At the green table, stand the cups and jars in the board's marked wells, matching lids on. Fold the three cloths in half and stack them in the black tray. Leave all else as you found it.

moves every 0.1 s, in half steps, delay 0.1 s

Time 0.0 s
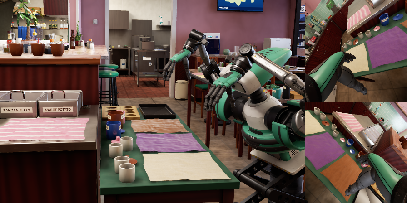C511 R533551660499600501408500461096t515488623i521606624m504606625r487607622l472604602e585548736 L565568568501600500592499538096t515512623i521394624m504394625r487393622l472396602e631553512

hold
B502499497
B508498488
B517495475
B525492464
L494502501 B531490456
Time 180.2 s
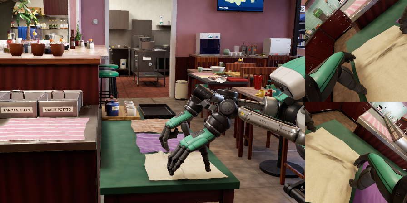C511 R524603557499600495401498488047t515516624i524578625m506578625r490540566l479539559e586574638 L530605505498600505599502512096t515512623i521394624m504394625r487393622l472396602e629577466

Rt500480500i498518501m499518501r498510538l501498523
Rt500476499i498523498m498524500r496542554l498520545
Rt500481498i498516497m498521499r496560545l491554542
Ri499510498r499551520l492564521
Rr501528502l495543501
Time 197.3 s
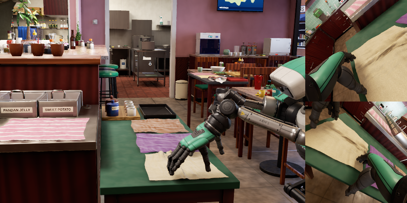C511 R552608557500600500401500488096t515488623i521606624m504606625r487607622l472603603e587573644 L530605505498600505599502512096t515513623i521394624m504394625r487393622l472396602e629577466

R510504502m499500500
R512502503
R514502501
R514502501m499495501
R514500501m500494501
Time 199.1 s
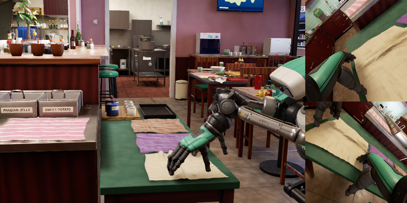C511 R555608557499600500401499488096t515488623i521606624m504606626r487607622l472603603e587573645 L530605505498600505599502512096t515513623i521394624m504394625r487393622l472396602e629577466

Rm501492501
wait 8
Rm500493502
hold
hold
hold
Rm500493501
hold
hold
hold
hold
hold
hold
hold
Rm500493500
hold
hold
Rm500495501
hold
hold
hold
Rm500495501
hold
Rm500496501
hold
Rm500496502
hold
hold
Rm500496501
hold
hold
Rm500497500
hold
hold
R502504500
R504504501e501496502
R506504501m500497501
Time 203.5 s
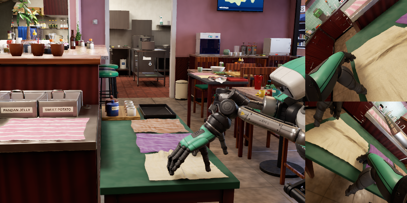C511 R555608557499600500401499488096t515488623i521606624m504606625r487607622l472603603e587573645 L530605505498600505599502512096t515513623i521394624m504394625r487393622l472396602e629577466

R508504500m500497501
R508504500
R508504500
R508504500m500493501
R510502500
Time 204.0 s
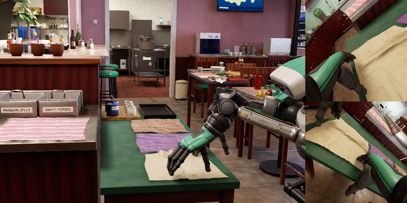C511 R557608557499600500401499488096t515488623i521606624m504610625r487607622l472603603e587573646 L530605505498600505599502512096t515513623i521394624m504394625r487393622l472396602e629577466

R510502500m501491502
R508502500m501491502
R508504500m501491502
R510504500
R510504500m500490502
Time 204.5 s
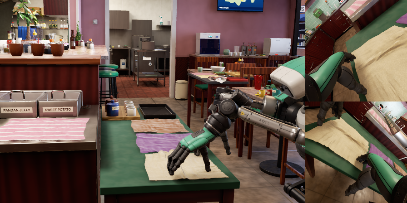C511 R558608557499600500401499488096t515488623i521606624m504609625r487607622l472603603e587573646 L530605505498600505599502512096t515513623i521394624m504394625r487393622l472396602e629577466

R510504500
R510504500
R510504500m500489502
R510504500
R510504500m500489502
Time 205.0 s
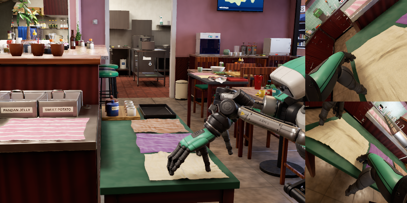C511 R560608557499600500401499488096t515488623i521606624m504608625r487607622l472603603e587573646 L530605505498600505599502512096t515513623i521394624m504394625r487393622l472396602e629577466

R510504500m500489502
R508504500
Rm500489502
R506504501
Rm500489501
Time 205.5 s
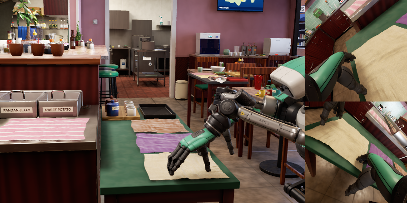C511 R561608557499600500401499488096t515488623i521606624m504607625r487607622l472603603e587573646 L530605505498600505599502512096t515513623i521394624m504394625r487393622l472396602e629577466

R504504501
Rm500489501
hold
hold
hold
Rm500492502
hold
hold
hold
Rm500493501
hold
hold
hold
hold
Rm500494501
hold
hold
hold
Rm500495501
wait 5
Rm499496500
hold
hold
hold
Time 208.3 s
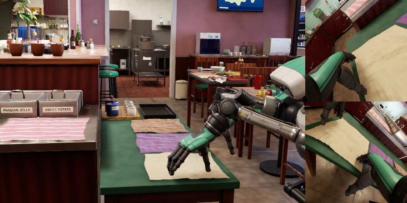C511 R562608557499600500401499488096t515488623i521606624m504606625r487607622l472603603e587573646 L530605505498600505599502512096t515513623i521394624m504394625r487393622l472396602e629577466

Rm500496501
hold
hold
Rm500496502
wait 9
Rm500496500
hold
Rm500497500
hold
hold
hold
Rm500497501
hold
Rm501497502
hold
hold
hold
hold
Rm500497501
hold
Rm500497500
hold
hold
hold
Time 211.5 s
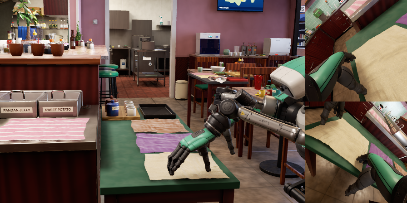C511 R562608558499600500401499488096t515488623i521606624m504606625r487607622l472603603e587573646 L530605505498600505599502512096t515513623i521394624m504394625r487393622l472396602e629577466

Rm500497501
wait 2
R498494500t500503501i500492501m500494500r500496500l500497502 L500500502t500490502i500509502m500504500r500504500l500503502
R496482499t500509501i500486501m500490500r500490500l500492504 L499500504t500485502i500515502m500509500r500510500l500507504
R494474499t500511501i500485501m500488500r500488500l500490505 Lt500483501i500516501m500512500r500511500l501509505
R490472500t500512500i500488500m500488500r500489500l500490504 L499498504t500487500i500511500m500512500r500511500l501509504
R469482501498500500500t500511500i500487500m500488500r500488500l500489502 L501498504t500489500i500510500m500512500r500511500l501510504
R444494502498500501500t500512500i500488500m500488500r500488500l500489501e500498500 L501500506t500487500i500512500m500512500r500511500l500508502
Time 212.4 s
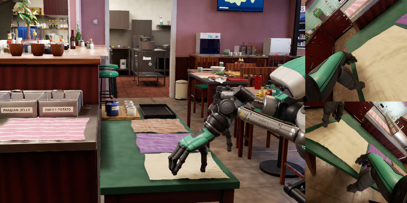C511 R561604557500600500401500488077t515499624i521590625m504594625r487595622l472593608e587571645 L530605505498600505599502512072t515495624i521411625m504406625r487405622l472405607e629577466

R432502503496500501500t500514500i500488500m500488500r500488500l500488500e500502502 L501502506t500491500i500511500m500512500r500511500l500511501
R430502502t500512500i500495500m500488500r500488500l500495500e500504502 L501502506i500506500m500512500r500512500l500512500
R432500503495500503500t500511500i500495500m500495500r500494500l500494500 L501500506t500497500i500505500m500507500r500511500l500510500
R432502503t500503500m500495500r500495500 L501500506m500505500r500505500l500505500
R432502503497500503500t500503500m500497500r500497500 L501502506t500497500m500504500r500504500l500503500
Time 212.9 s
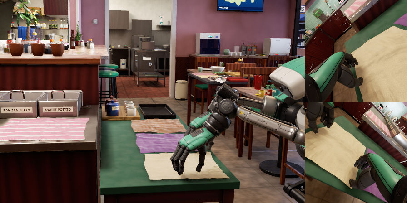C511 R545603558500600498401499488044t515517624i521576625m504576625r487577622l472579609e587572645 L530605507497600505599502512045t515483624i521424626m504423625r487423622l473422609e628577466

R430502502498500501500i500498500m500498500r500497500 L501502506t500501500m500501500
R432500503496500501500t501511498i500494499m500497499 L501502506500500502500t501494499i500504499m500502499
R436502502495500503500t500501500i500499500m500499500 L501500506t500498500i500501500m500501500
R459502501i500501500 Lt500495500i500503500m500502500
Rt499496501 Lt500501500i500498500m500500501
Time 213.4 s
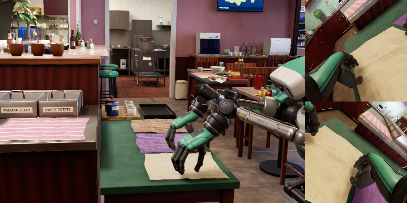C511 R527604558499600495401498488031t516525623i521570625m504572625r488574622l472576609e586574641 L530606508497600505599503512036t515479624i521429625m504427625r487427622l473425609e628577466

Lt500501500
R502498500 Li500498500
hold
Lm500500499
hold
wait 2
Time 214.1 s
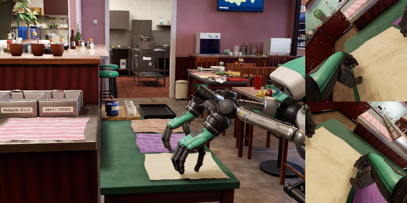C511 R525604558498600495401497488037t515521624i521573625m504573625r488574622l472576609e586575641 L530606508497600505599503512038t515480624i521427625m504427625r487427622l473425609e628577467

R502504500e501494502 L500504500
R504510501 L500510500
R504514501 L498514500
R504516501 L498514500
R502512500 L498510501
R502508500 L500506500
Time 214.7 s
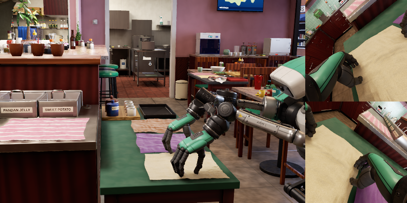C511 R526606558498600495401497488037t515521624i521573625m504573625r488574622l472576609e586575642 L529608508497600505599503512038t515480624i521427625m504427625r487427622l473425609e628578466

R502506499 L502504500
L502504500
R500504500 L500504500
R500504500 L500502500
Rt501499500
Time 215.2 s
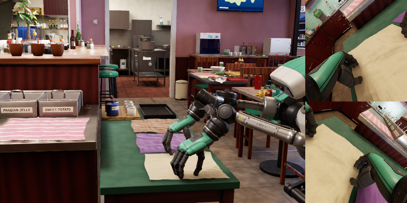C511 R526607558498600494401497488037t515521624i521573625m504573625r488574622l472576609e586576642 L529609508497600505599503512038t515480624i521427625m504427625r487427622l473425609e628579466

hold
Rm499501500
Rt500501500m499500500r500495500l500495500 Lr500504500l500504500
Rt501512498i500494499m500497499r500494500l500494500 Lt501487498i500507499m500503500r500505500l500505500
R500504500t502524494i500488498m500494499 Lt502474493i499514497m500506499
Rt503532490i500484496m501491498r500497500 Lt503464488i499519495m500509498r500503500l500503500
Rt502521492m500491498r500497500l500497500 Lt502477492m500508498r500504500l500504500
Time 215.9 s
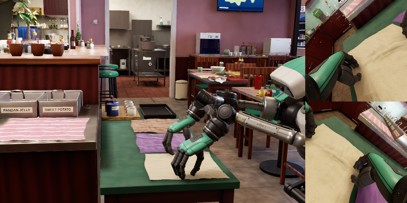C511 R526608558498600494401497488017t516536621i521565624m504571624r488568622l472570609e586576642 L530610508497600505599503512014t516463621i521436624m504431624r487431622l472429609e628579466

Rt499482505i500508502m500500501r500502500l500503500 Lt498519506i501490503m500498502r500498500l500498500
Rt498474508i500514504m500504502 Lm500495502
Rt498475507i500515504m500506503
Rt499490502i500504501m500506503 Lm500497500
Rt500494501 Lt500505500
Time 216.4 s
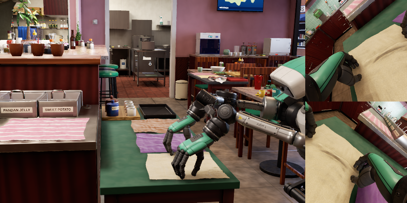C511 R526608558498600495401497488028t515527624i521572626m504568625r488570622l472572609e586576642 L530609508497600505599503512028t515473624i521430626m504431625r487430622l472428609e628579466

R500500500t500495501i500497499m500505502 L500500500t500505500
Rt500495501m500506502
Lt500505501
hold
Rm499505501
Lt501502500
Rt500498500
Rt500502499m500501500r500496500l501496500 Lt500499500i500501500m500501500r500504500l500504500
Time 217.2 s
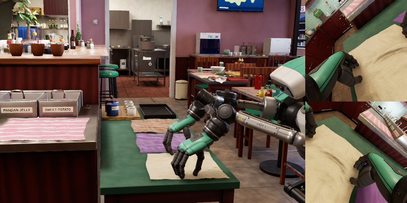C511 R526607558498600495401497488033t515522625i521570625m504571626r488570622l472573609e586576642 L530609508497600505599503512032t515477624i521430626m504430625r487430622l472428609e628579466

R498506500t501512497i500495499m501496499r500494500l501494500 Lt501491499i500505499r500506500l500506500
Rt502523494i500490498m501493498r500495500 L500502500t502478495i499512497m500505499
Rt503531489i499485495m500491497l500497500 Lt503467488i499518494m500508497
Rt502524491i499488497m500491498r500499500l500498500 Lt502474490i499514496m500508498r500503500l500503500
Rt498484505i500506502m500500501r500503500l500502500 Lt498515504i501492502m500499501r500497500l500497500
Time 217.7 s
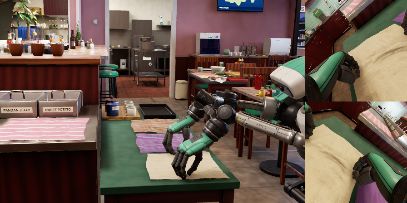C511 R525608558498600495401497488000t517547617i520558622m504565623r488565622l473567609e586576642 L529610508497600505599503512000t517453618i520443622m504436623r487435622l472433609e628579466

Rt497474509i501510504m500503503l500503500
Rt498472508m500505503 Lt499520506
Rt499489502m500505503
Rt500492501i500500499m500505502 Li500499501
Ri500499500 L500500500t500503501
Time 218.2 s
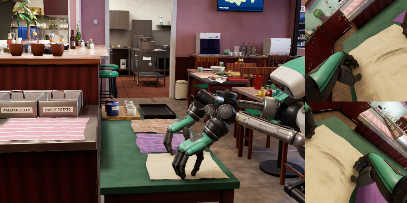C511 R526608558498600495401497488023t515528624i521567626m504565625r488567622l473569609e586576642 L529610508497600505599503512022t515471624i521433625m504433625r487432622l472431609e628579466

R500500500t500494501m500505502 Lt500503501
Rm500506502 Lt500504501
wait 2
Lt500504501
Rt500499500
R500500500t500497500i500503500m499508501r500503500l500503500 L500500500t500508501i500497500m500497501r500497500l500497500
R502496500t500491499i500509499m499514500r500508500l500508500 L500496500t500515500i500492500m500491501r500492500l500491500
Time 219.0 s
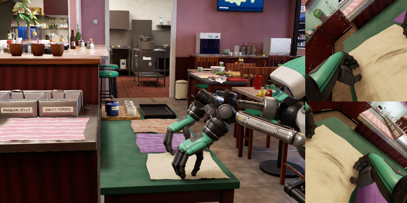C511 R526607558498600495401497488028t515524625i521566626m504567626r488568622l473569609e586576641 L529609508497600505599503512024t515472625i521433626m504433625r487432622l472431609e628579466

R504492501t500484499i500514500m499521500r500511500l501511500 L502492500t500522499i500486500m500486500r500487500l501489500
Rt500482499i500517500m500525498r500513500l500516500 Lt500527498i500483500m500484500r500484500l500484500
Ri500514500m501513499r500514500 Lt500515499i500486500m500486500r500487500l501488500
R502498500t500494500m501503499r500511500l500507500 Lt500504500r500491499
Rm500496500 Lt500496501
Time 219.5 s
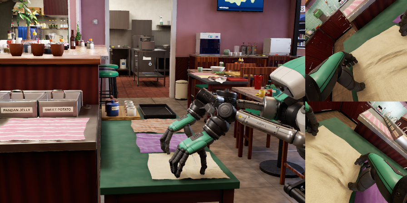C511 R526606558498600495401497488070t515505624i521586626m504593625r487585622l472588609e586575642 L530608508497600505599503512071t515500624i521413626m504414626r487414622l472411609e628578466

Rl500502500 Ll500498499
Rl500502499 Lr500499500
hold
hold
Ll499497499
hold
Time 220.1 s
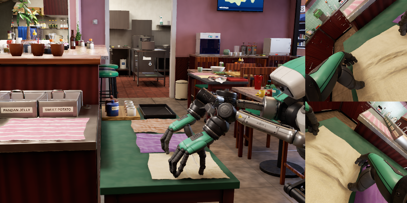C511 R526606558498600495401497488069t515504624i521588625m504589625r487589622l473587610e586575642 L530608508497600505599503512069t515495625i521412626m504411626r487411621l473412609e628578466

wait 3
R500506500t500505500i500497500m500497500r500497500l499500500 L500506500t500498500i500502500m500503500r500504500l499501500
R502512500t500506500i500495500m500495500r500496500l499499500 L500510500t500496500i500503500m500505500r500505500l499502500
R502512500t500506500r500496500l499499499 L500510500i500503500r500505500l500502499
Rt500505500i500495500m500495500r500496500l499501499 Lt500496500i500504500m500505500r500505500
Rt500505500i500495500r500495500l499503498 Lt500496500i500504500m500505500r500505500
Ri500495500m500495500l499503498 Lt500495500i500504500m500505500r500505500l499502499
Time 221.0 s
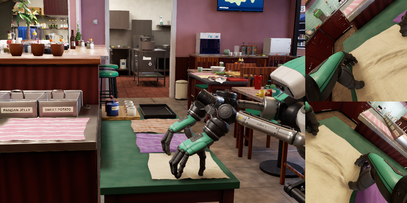C511 R527608558498600494401497488060t515510624i521583625m504586625r487585622l473583611e586576642 L530609508497600505599503512063t515494624i521415626m504416626r487416621l473416610e628579466

Rt500505500i500495500r500495500l499508498 Li500504500m500506500r500505500l500505500
Rt500505500i500495500m500495500r500495500 Li500504500m500506500r500505500l500506500
Rt500505500i500495500r500495500 Lt500495500i500505500m500506500r500505500l500506500
Rt500505500i500495500m500495500r500494500 Li500505500m500506500r500505500l500506500
Rt500505500i500495500r500494500 Lt500499500i500506500m500506500r500505500l500506500
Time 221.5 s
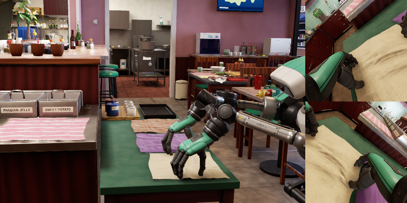C511 R527608558498600494401497488053t515512624i521575625m504584625r488577622l472590609e586576642 L530609508497600505599502512055t515493624i521422626m504425626r487424621l473421609e628579466

Rt500505500i500495500m500495500r500494500 Li500506499m500506499r500505500l500506500
Ri500495500r500494500 Li500506499m500507499r500505500l500505500
Rt499500500i500495500m500495500r500494500 Li500506500m500506499r500505500l500505500
Ri500495500r500494500 Lm500505500r500505500l500505500
Ri500495500m500495500r500494500 Li500504500m500505500r500505500l500505500
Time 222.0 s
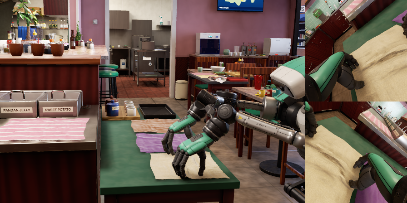C511 R526608558498600494401497488046t515513624i521567626m504582625r488568622l472590609e586576642 L530609508497600505599503512047t515494624i521431625m504433625r487432621l472430609e628579466

Ri500494500r500494500 Li500505500m500505500r500505500l500505500
Rt500501500i500494500m500495500r500494500 Li500505500m500505500r500505500l500505500
Ri500494500m501500500r500494500 Li500505500m500505500r500505500l500505500
Ri500494500r500494499 Li500505500m500505500r500505500l500504500
Ri500494500r500494499 Li500506500m500505500r500505500l500505500
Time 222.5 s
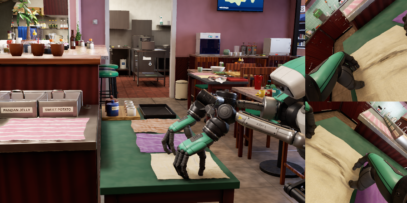C511 R526608558497600494401497488042t515512624i521559626m504580625r488559622l472590609e586576642 L529609508497600505599503512041t515494624i521437626m504439625r487439621l472438609e628579466

Ri500494500r500494500 Li500506500m500505500r500505500l500505500
Ri500494499 Li500506500m500505500r500505500l500505500
Ri500493499r500495500 Li499507499m500505500r500505500l501505500
Rt500509500i499496499m500498500r500507500 Li500507499m500505500r500505500l501505500
Rt501523496i499491496m500494499r500509500l501499500 Li500507499m500505500r500505500l500505500
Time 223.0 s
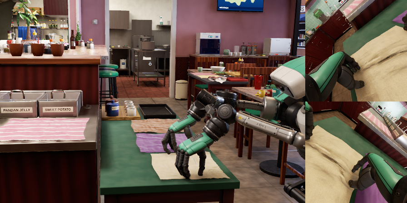C511 R526608558498600494401497488038t516513624i521550625m504581625r488551622l472590609e586576642 L529609509496600505599503512033t515494624i521445626m504446626r487447622l472445609e628579466

Rt502537490i498485492m500490498 Lm500506499r500505500l500504500
Rt503538488i498482491m500488498r500502500l501498501 Lt500494500m500501499
Ri498485492m500489498r500497500l500497501 L502506499t501476498i499507497m500505498
Rt503526490r500496500 Lt503462493i498514494m500508496
Rt504525489i497482490m500494499r500495500l500499500 Lt504454487i497519491m501511495
